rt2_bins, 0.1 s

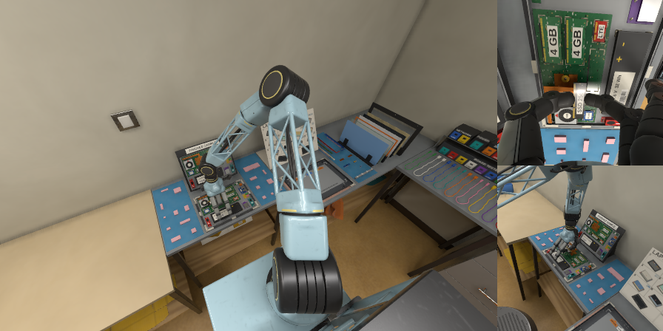R 622 67 37, -2 0 -100, -100 -4 2, 14, tips 0 -21 158, 30 115 164, 0 17 160, -30 115 165. Base. Camera 12 168 934, 62 -30 -72, -44 -90 0

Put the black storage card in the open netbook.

0 122 117 127 128 128 128 255 128 128 128 128 128 128 128 128 128 128 128 128 128 128 128
